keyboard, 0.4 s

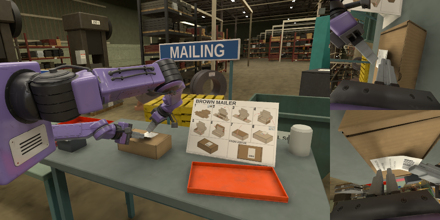R -91 374 1004, -56 76 32, -50 0 -87, 13. L -134 384 940, 70 41 58, -22 90 -37, 0. Base. Camera 476, -1 27 96, 100 4 0

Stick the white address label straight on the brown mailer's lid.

R> f15 L> f1 s1 x1
